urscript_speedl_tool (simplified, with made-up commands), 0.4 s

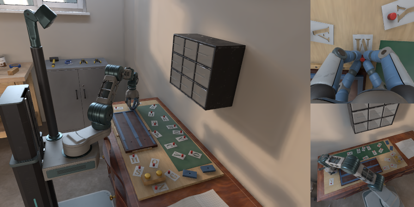R -151 739 1465, 0 100 0, 93 0 -36, 13, tips 0 -16 158, 17 0 157, 0 16 158, -17 0 157. Base. Camera 775, 2 43 90, 100 -4 0

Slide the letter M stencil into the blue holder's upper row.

speedl(in_tool([0.001, -0.001, 0.005, 0.00, 0.00, 0.00]), a=5)
rq_move(255)
set_thumb([0.000, 0.013, -0.003])
set_index([-0.012, 0.000, -0.004])
set_middle([0.000, -0.016, -0.006])
set_ring([0.013, 0.000, -0.005])
set_base([0.000, 0.000, 0.000])
